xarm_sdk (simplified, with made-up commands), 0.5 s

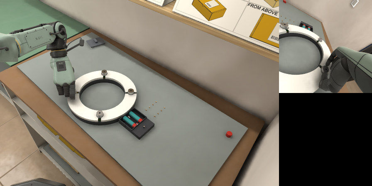R 477 92 806, 1 0 -100, -51 -86 0, 16, tips 22 32 129, 23 81 130, 8 52 87, -14 49 76. Base. Camera 168 -549 1510, 53 45 -72, 68 -73 5
arm.set_servo_cartesian([477.0, 92.1, 806.4, 179.9, -0.4, -30.8])
arm.set_gripper_position(116)
arm.move_thumb(21.6, 31.5, 128.5)
arm.move_index(23.0, 80.5, 130.5)
arm.move_middle(8.4, 52.2, 87.1)
arm.move_ring(-13.5, 48.7, 76.3)
base.move(0.0, 0.0, 0.0)

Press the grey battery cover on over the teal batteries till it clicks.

arm.set_servo_cartesian([478.6, 92.2, 819.5, 180.2, 0.0, -31.3])
arm.set_gripper_position(114)
arm.move_thumb(21.7, 31.6, 128.5)
arm.move_index(23.0, 80.6, 130.4)
arm.move_middle(8.3, 52.6, 88.6)
arm.move_ring(-13.5, 48.3, 79.6)
